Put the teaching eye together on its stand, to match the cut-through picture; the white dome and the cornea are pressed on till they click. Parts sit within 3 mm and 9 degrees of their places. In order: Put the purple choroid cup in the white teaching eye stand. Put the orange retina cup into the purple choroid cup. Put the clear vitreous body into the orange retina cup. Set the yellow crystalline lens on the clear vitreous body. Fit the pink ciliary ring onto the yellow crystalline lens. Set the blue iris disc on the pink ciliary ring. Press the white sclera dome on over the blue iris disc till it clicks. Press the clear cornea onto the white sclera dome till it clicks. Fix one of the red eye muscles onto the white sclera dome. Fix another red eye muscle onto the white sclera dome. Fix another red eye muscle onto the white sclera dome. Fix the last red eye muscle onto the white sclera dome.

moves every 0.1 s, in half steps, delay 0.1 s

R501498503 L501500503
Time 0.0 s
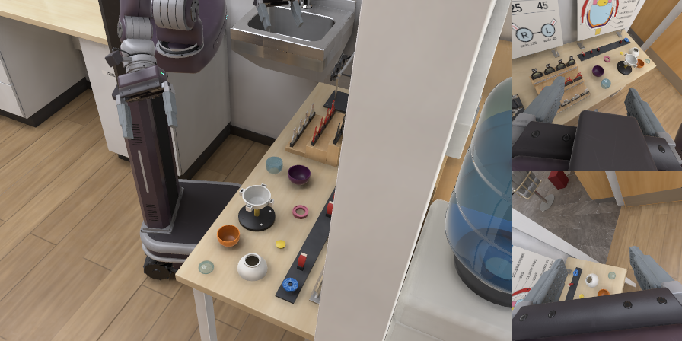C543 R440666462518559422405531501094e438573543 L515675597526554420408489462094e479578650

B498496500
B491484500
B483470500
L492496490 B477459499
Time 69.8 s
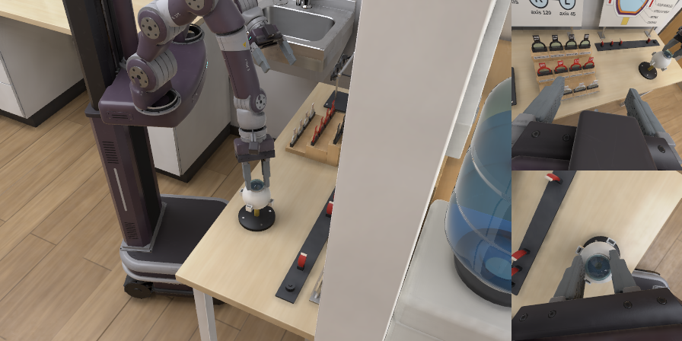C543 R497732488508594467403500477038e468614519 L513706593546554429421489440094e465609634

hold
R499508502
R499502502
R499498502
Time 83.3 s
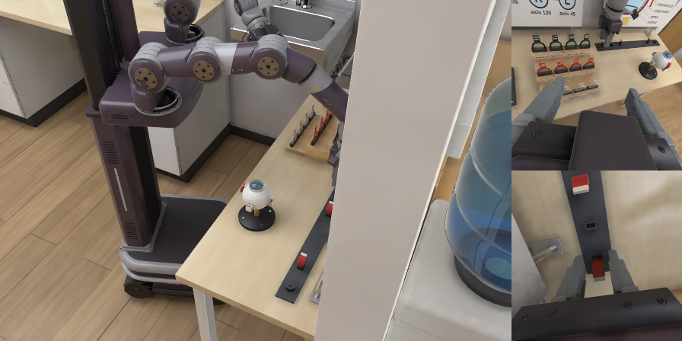C543 R558757514497600492410501544036e504660528 L513706592546554429421489440094e464609634

R497498501500500500476
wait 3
R498498499500500500493
hold
hold
R497482501
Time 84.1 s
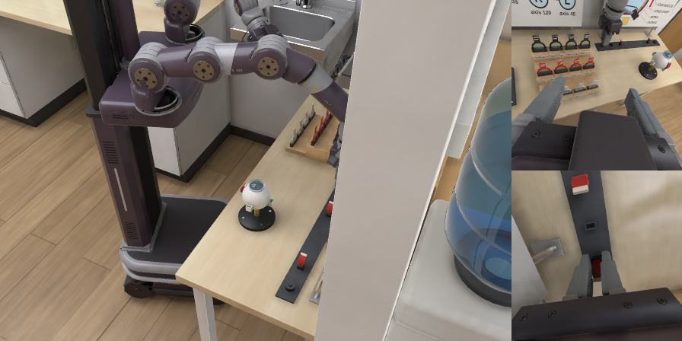C543 R558757514497600492410501544017e504660528 L513706593546554429421489440094e464609634

R497464501498502499500
R489446498496518495500
R479440496493538489500
R464444494488556481500
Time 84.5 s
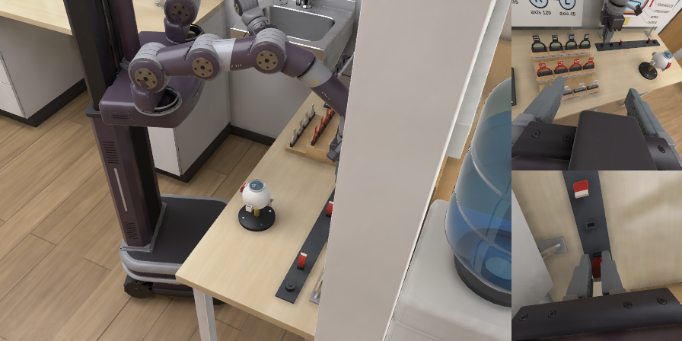C543 R557749513499600490414504552017e501649529 L513706592546554429421489440094e464609634

R453452492486568477500
R451460491488572474500
R453466492491572473500
R453472492494572475500
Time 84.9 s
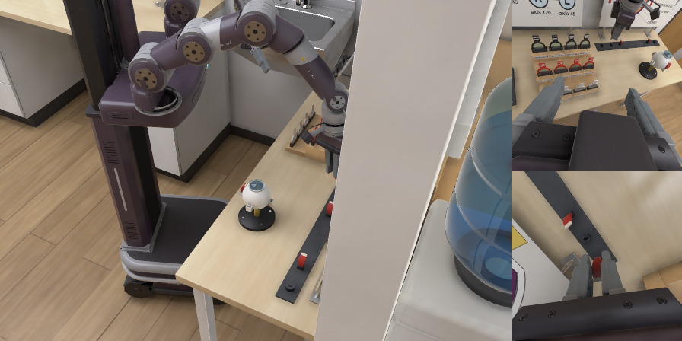C543 R549741512509598482444520581017e495636530 L513706592546554429421489440094e464609634

R455476493499572476500
R453478492504576474500
R451478491507580474500
R450480490510584476500
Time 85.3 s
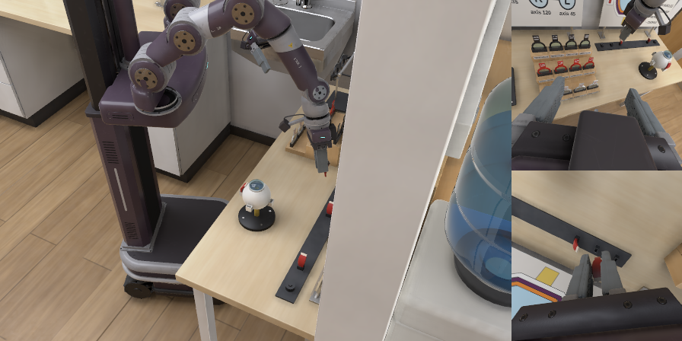C543 R539735510516595474504525597017e487625531 L513706592546554429421489440094e464609634

R449482492512586477500
R447484491515588479500
R445484490518588478500
R445484490520588482500
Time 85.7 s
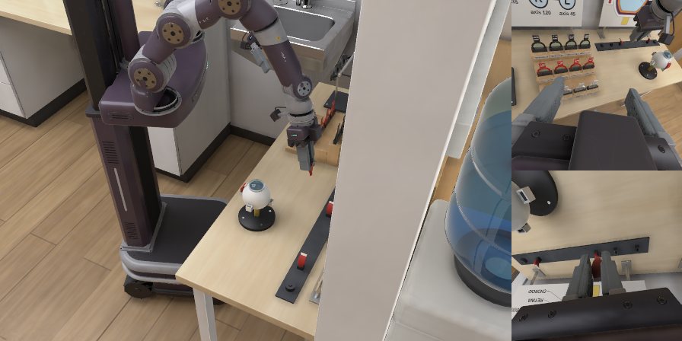C543 R529732507516595474563510577017e480620530 L513706592546554429421489440094e464609634

R442486490523588486500
R442488490524588491500
R443492490526588495500
R438494490528586501500
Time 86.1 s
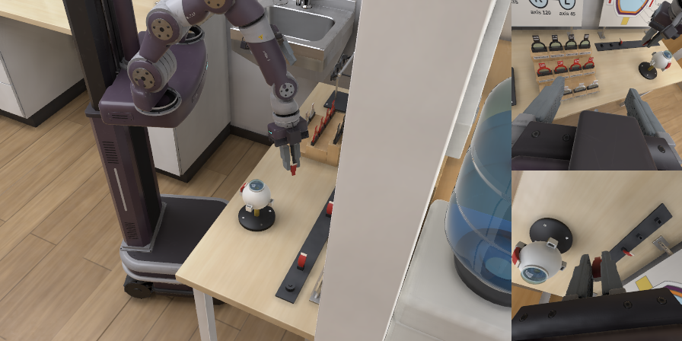C543 R517729505511598482597494525017e474615526 L513706592546554429421489440094e464609634

R436498489528584503500
R441504489526574504500
R447514491518560504500
R465524495510536504500
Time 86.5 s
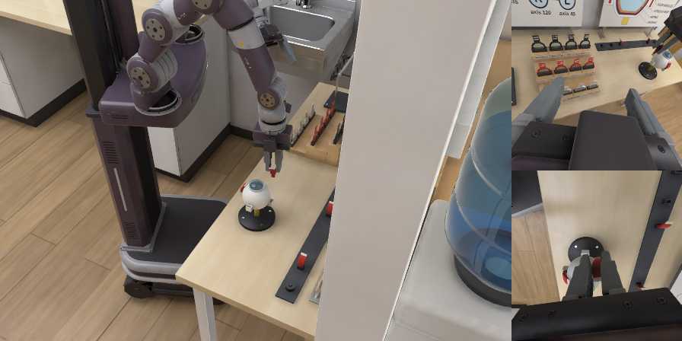C543 R506730502503600496596496472017e470614521 L513706592546554429421489440094e464609634

R486528500503516502500
R496520502
R499506502498502499500
hold
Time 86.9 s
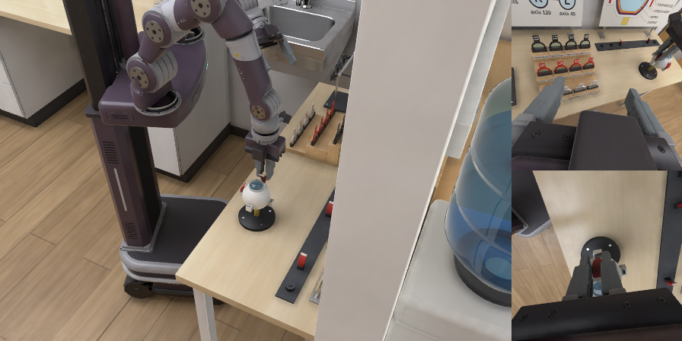C543 R502735502501600500590499456017e472617517 L513706592546554429421489440094e464609634

R497496501500500500500
hold
hold
R499502502497500501500
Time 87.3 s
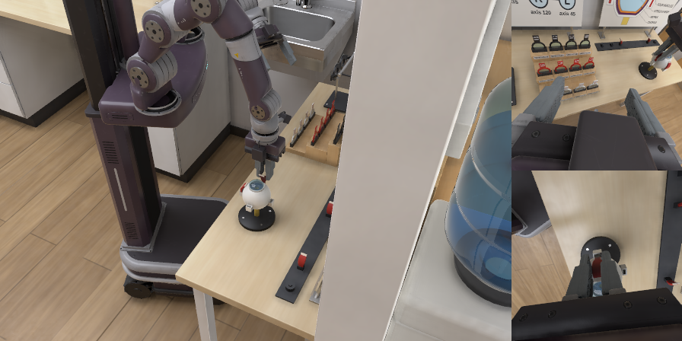C543 R502735502501600500590499456017e472617517 L513706592546554429421489440094e464609634

R501506503496498502500
R501508503
R499510502499500502500
R497510501
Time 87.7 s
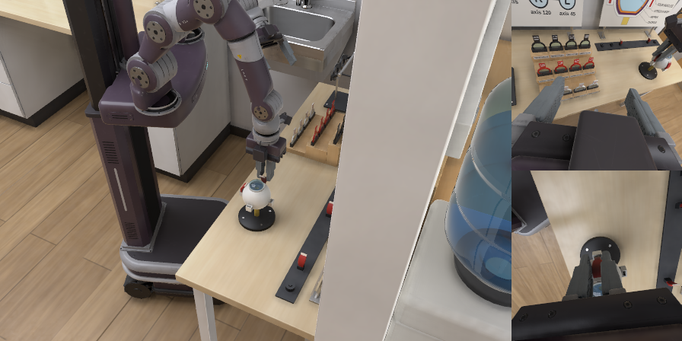C543 R502736502500600499590500456017e473618518 L513706592546554429421489440094e464609634

R497510501
R499510502
R499510502
hold
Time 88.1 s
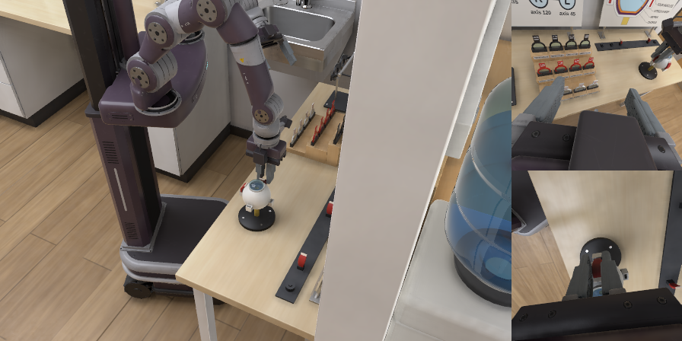C543 R502739502499600498590500456017e475620517 L513706592546554429421489440094e464609634

hold
hold
R499498502498500499511
hold
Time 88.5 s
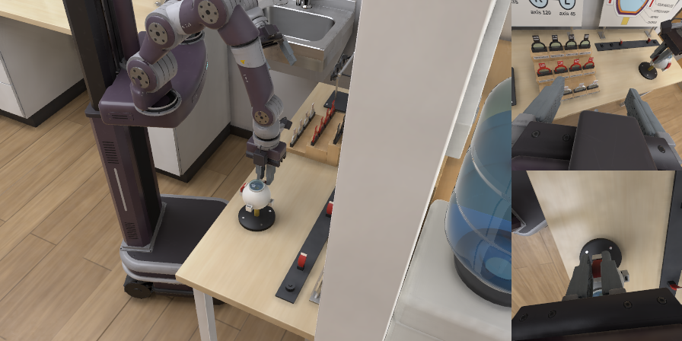C543 R502740502499600498590500456026e475620517 L513706592546554429421489440094e464609634

hold
hold
R497490501
R497472501
R504462498
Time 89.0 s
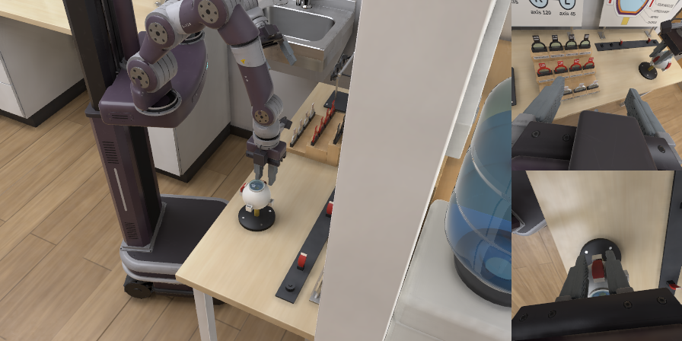C543 R502738502500600498590499456028e474618518 L513706592546554429421489440094e464609634

R515462495497500498500
R531470491487498494508
R546482486477498491500
R560490483470498488500
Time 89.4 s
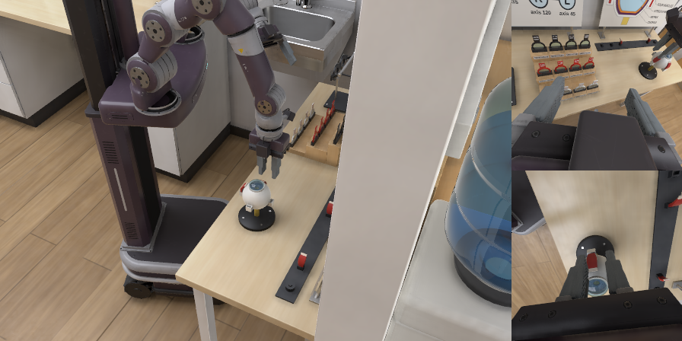C543 R507732500502600492590494457036e472616521 L513706592546554429421489440094e464609634

R568496481469498486500
R582502478472498488500
R601510470482500491500
R607520467496500500500
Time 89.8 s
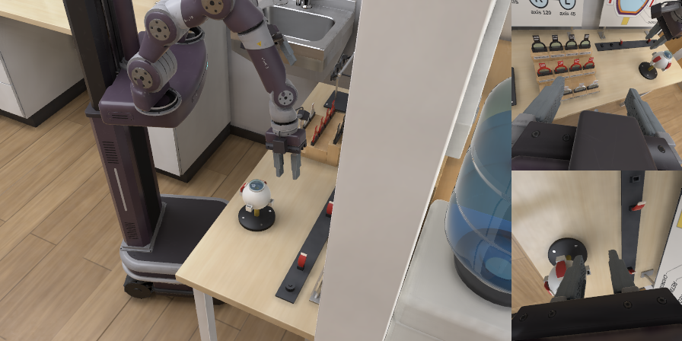C543 R522732496511596473589479460036e480622524 L513706593546554429421489440094e464609634

R599528469513500510500
R581540475524502517500
R563554482529502518500
R540558489525500513500
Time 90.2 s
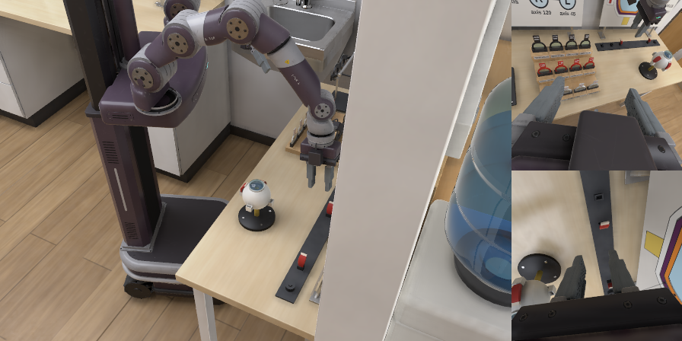C543 R540737491503598480590488458036e490634520 L513706592546554429421489440094e464609634

R518550497516500505500
R504532500
R499514502
hold
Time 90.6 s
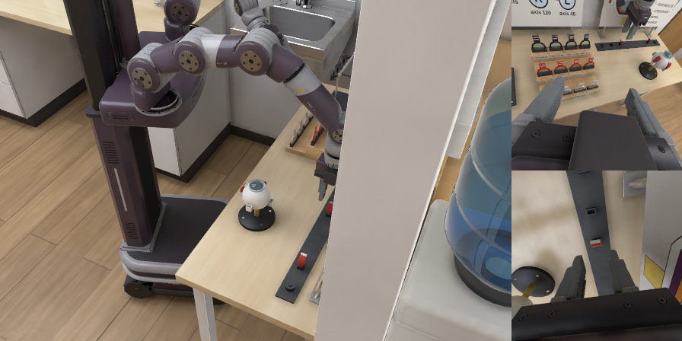C543 R546748490496600492590500457036e496649515 L513706592546554429421489440094e464609634

hold
hold
R499510497
R499522494500502500500
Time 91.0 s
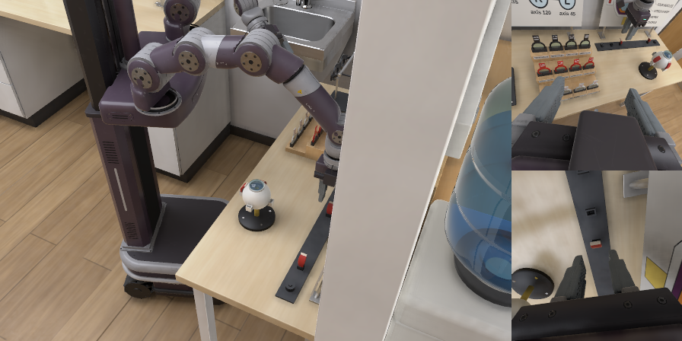C543 R546749490497600492590499457036e496649514 L513706592546554429421489440094e464609634

R498530496
R498532499
R497528501498500499500
R499518502
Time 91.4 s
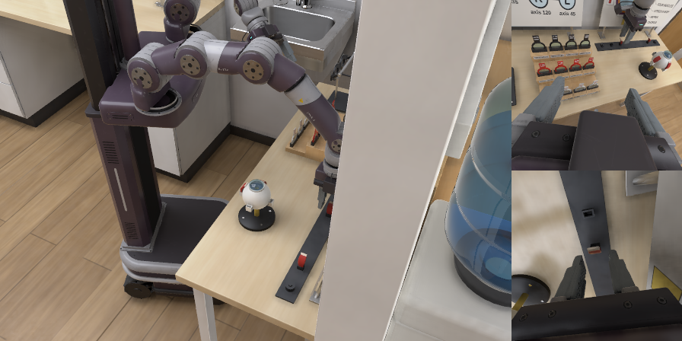C543 R546755489497600492590499456036e498655513 L513706592546554429421489440094e464609634

R499508502
hold
hold
R497496501500500500476
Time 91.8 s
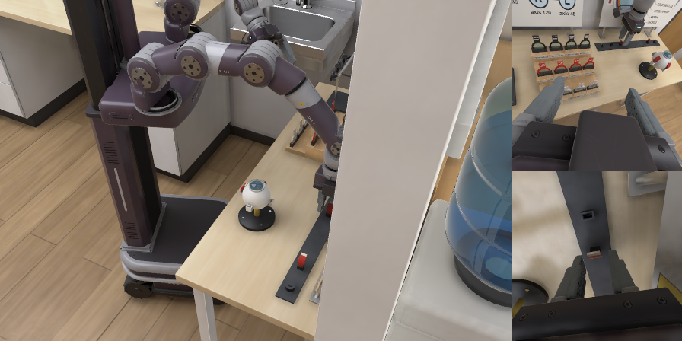C543 R546757489497600491590499456036e498656514 L513706592546554429421489440094e464609634

hold
hold
R500498500
hold
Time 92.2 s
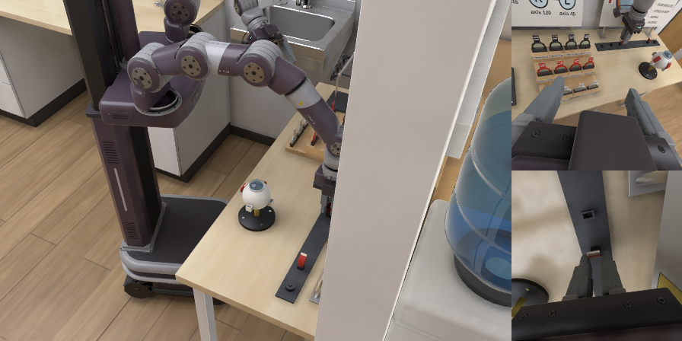C543 R546757489497600491590499456017e498655513 L513706592546554429421489440094e464609634

R499498502500500500493
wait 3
R499480502
R497460501498496499500
R484444499490480496500
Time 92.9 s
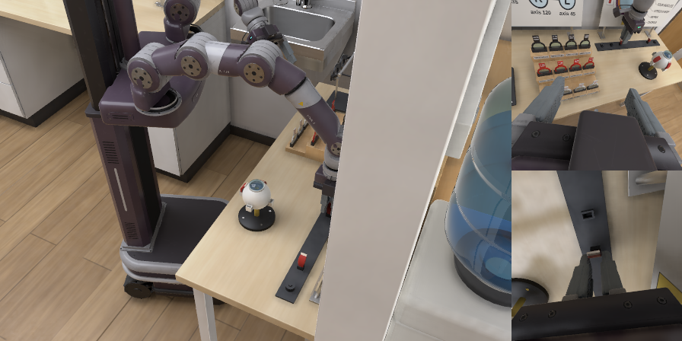C543 R546756489497600491590499456017e498655514 L513706592546554429421489440094e464609634

R469438497483460494500
R451436496473438495500
R438440494467422501500
R432448496473414509500
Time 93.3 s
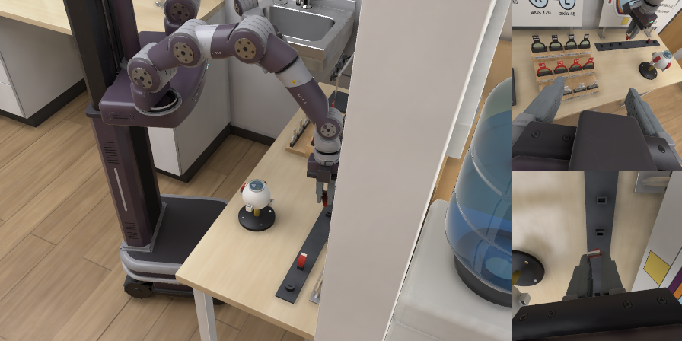C543 R541744488505598480598491482017e492639517 L513706592546554429421489440094e464609634

R434454497483412520500
R435462495492416524500
R439468493500424526500
R447476495509438524500
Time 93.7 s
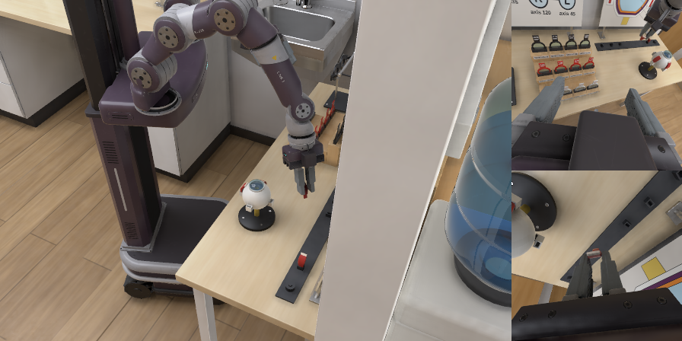C543 R526734487512595472587503549017e479623519 L513706592546554429421489440094e464609634

R451480496514448523500
R451484496519454519500
R451488496524458517500
R451496496527462514500
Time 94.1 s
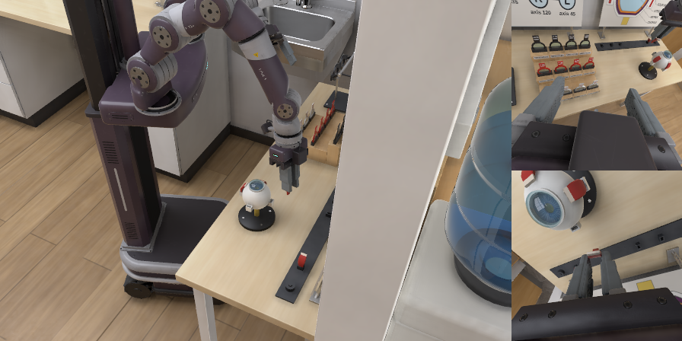C543 R516730485506599485562508578017e474619514 L513706592546554429421489440094e464609634

R453506497524468510500
R468520499516478505500
R484528499506488501500
R494520501
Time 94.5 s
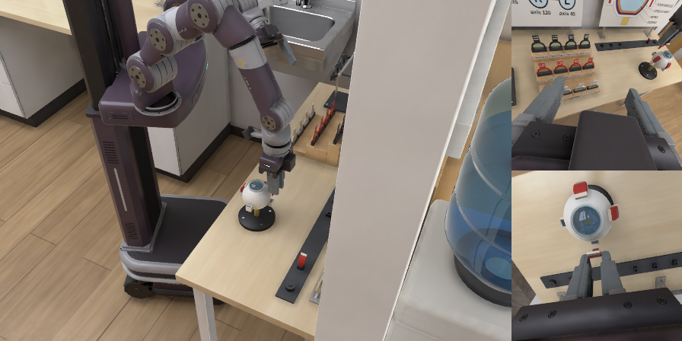C543 R508732484501600499545500589017e473621509 L513706592546554429421489440094e464609634

hold
hold
hold
hold
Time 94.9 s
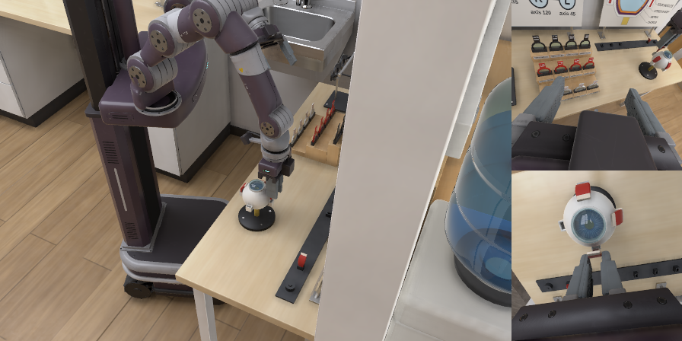C543 R508734484501600499544500590017e474621508 L513706592546554429421489440094e464609634

R499504502499500502500
R499508502501500503500
R499510502
R497510501
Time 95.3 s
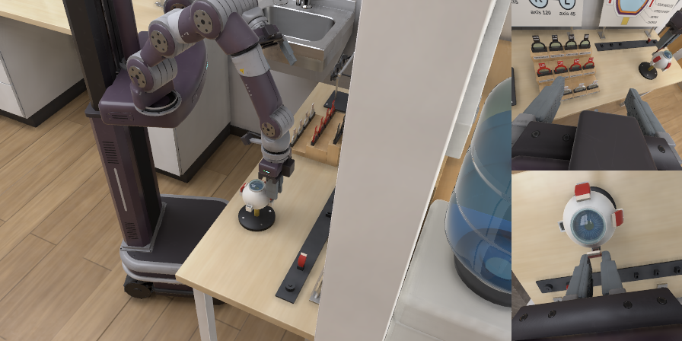C543 R508735484500600499544501590017e474622508 L513706592546554429421489440094e464609634

R497510501
R497510501
R499510502
R499510502
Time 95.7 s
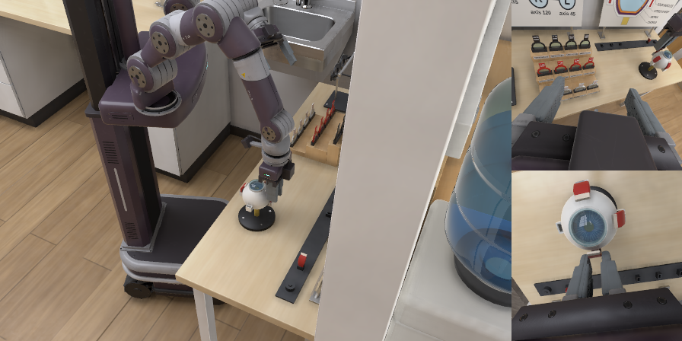C543 R508738484500600499544501590017e476624507 L513706592546554429421489440094e464609634

hold
hold
hold
hold
hold
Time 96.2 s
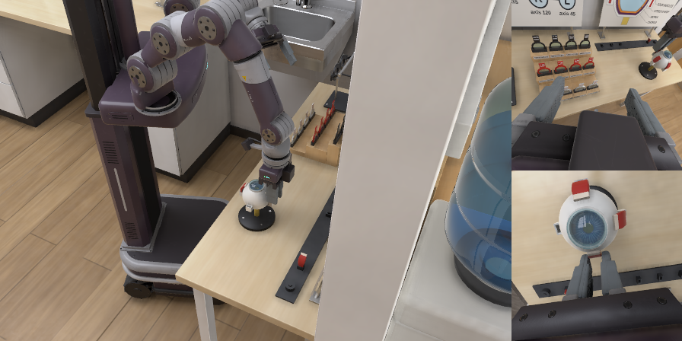C543 R508739484500600499544501590017e476625507 L513706592546554429421489440094e464609634

R497498501500502500511
hold
hold
hold
R499490502
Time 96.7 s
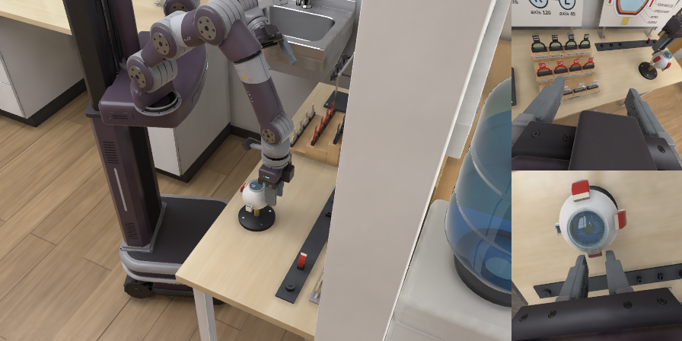C543 R508739484500600500545501589028e476625507 L513706592546554429421489440094e464609634

R499474502
R501458494496494500500
R506452483489484498500
R513458463479468499508
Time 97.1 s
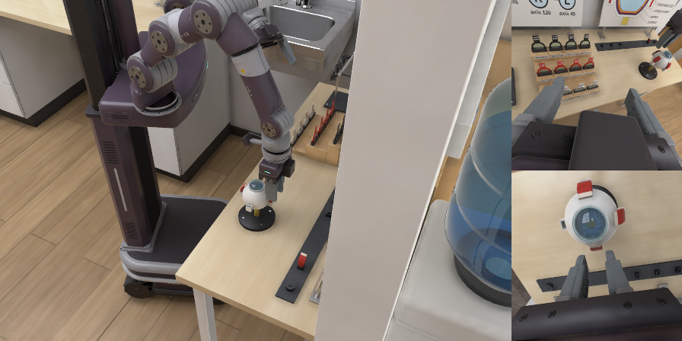C543 R508733482501600496540503591028e473620509 L513706592546554429421489440094e464609634

R521472440465450500500
R526488424460432504500
R528498421464422513500
R528506424473418521500
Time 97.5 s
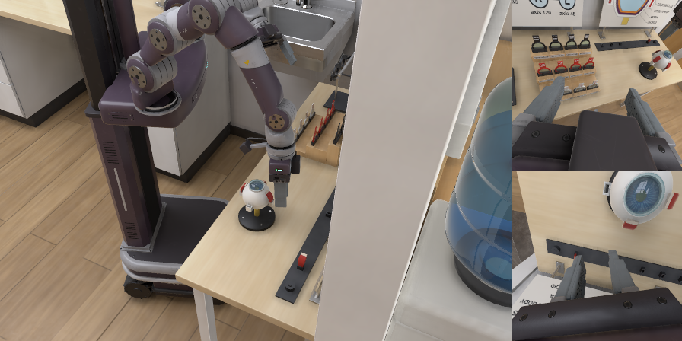C543 R514729468505596474497527596036e474621509 L513706592546554429421489440094e464609634

R526512427481418526500
R523516432492424528500
R519520439502432527500
R516524447513438525500
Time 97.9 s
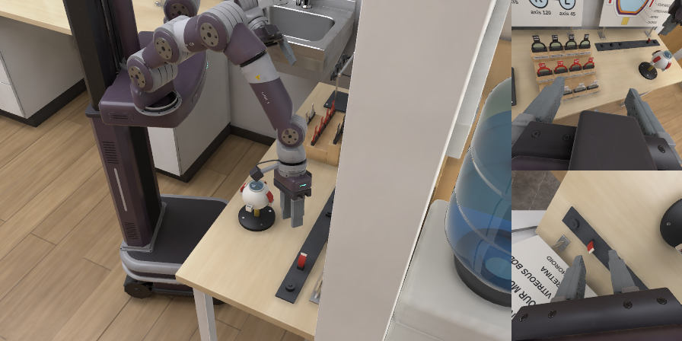C543 R519733454502595469443526578036e478630502 L513706592546554429421489440094e464609634

R516530451521442520500
R515538457526446516500
R514548462527452514500
R510552473523462509500
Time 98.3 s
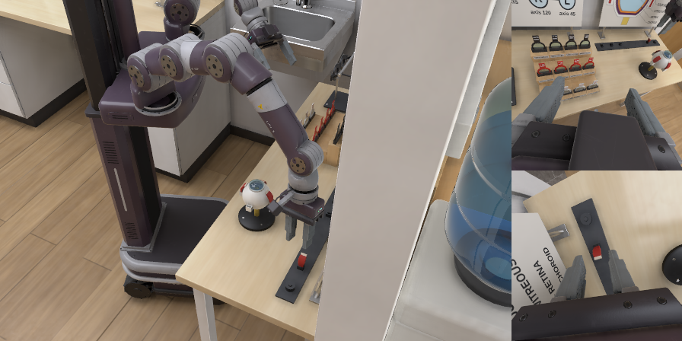C543 R523740445497599486415505552036e482646492 L513706592546554429421489440094e464609634

R503548488512478503500
R498532499503490499500
hold
hold
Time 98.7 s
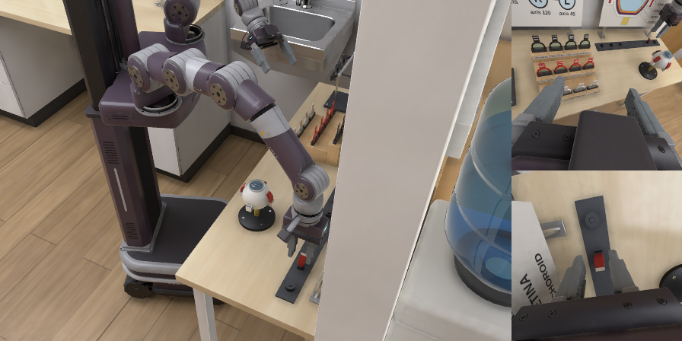C543 R523748443496600491410501543036e483654488 L513706592546554429421489440094e464609634

hold
hold
R500510504500502500500
R502522508
R501530506
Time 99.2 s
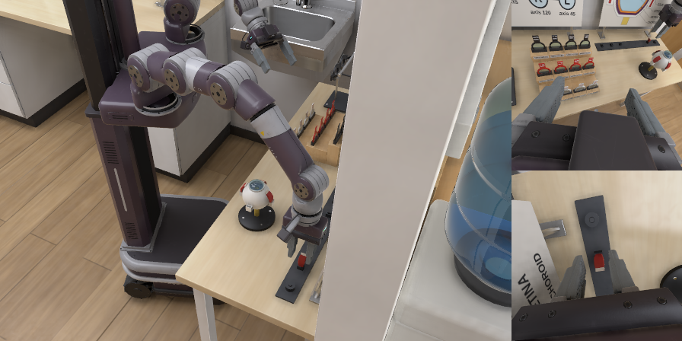C543 R523749443496600491410501544036e483656488 L513706592546554429421489440094e464609634

R501530503
R499526502
R498518503
R499508502
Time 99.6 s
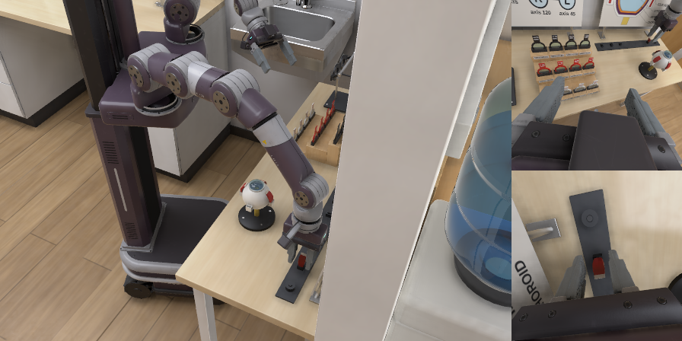C543 R524756444496600491410500544036e484660488 L513706592546554429421489440094e464609634

hold
hold
hold
R496496502500500500476
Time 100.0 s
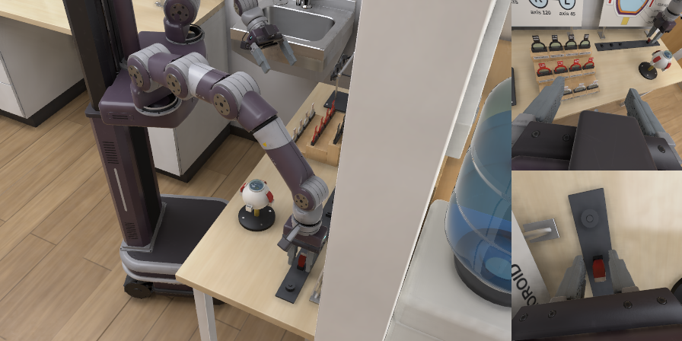C543 R524757444496600491410501544036e484661488 L513706592546554429421489440094e464609634

hold
R499498502
hold
hold
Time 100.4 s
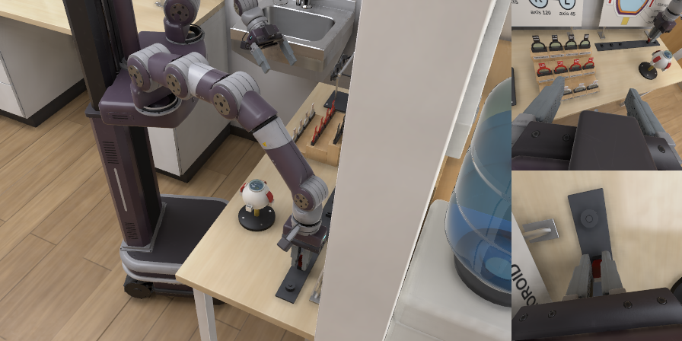C543 R524757444496600491410500544017e484661488 L513706592546554429421489440094e464609634

R499496502498500499493
hold
hold
hold
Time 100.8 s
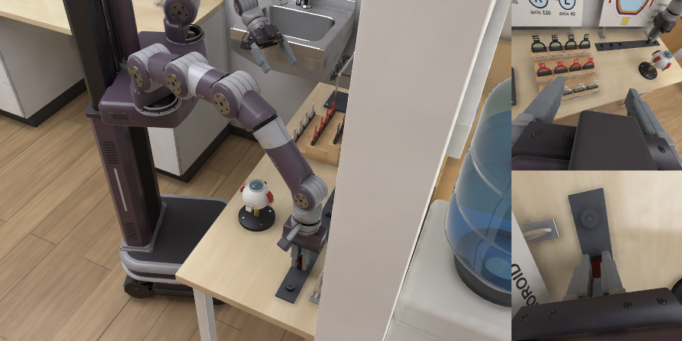C543 R524756444497600491410501544017e484660488 L513706592546554429421489440094e464609634

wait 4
R501480503
R498462503
R492444509494500499500
R481436519483500497500
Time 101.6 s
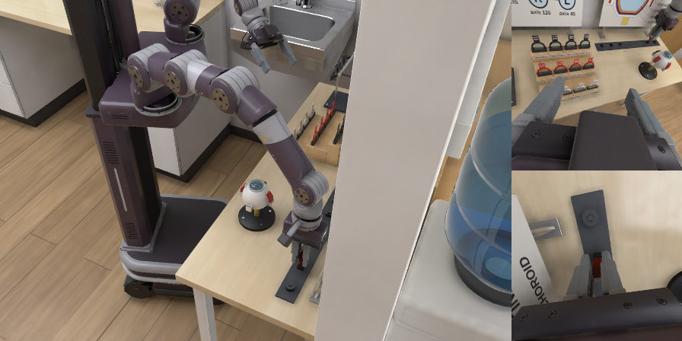C543 R523750444497599489410502544017e483654489 L513706592546554429421489440094e464609634

R467432534473500495500
R452434550466500493500
R438442570473500495500
R429450581486500496500
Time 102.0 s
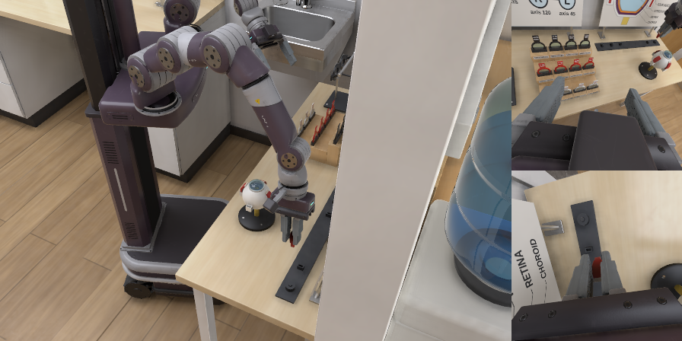C543 R514738454503595469411516542017e477631500 L513706592546554429421489440094e464609634

R425460583506500499500
R426468579523500500500
R431480570535500505500
R441488562539500505500
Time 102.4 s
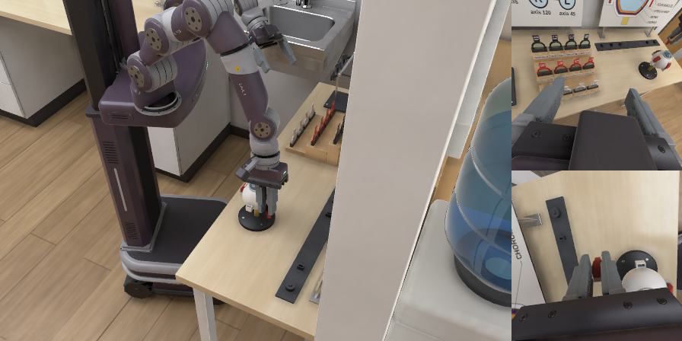C543 R500731469503598479411512543017e468618506 L513706592546554429421489440094e464609634

R449496556536500503500
R459504547529500502500
R471514532
R486522515
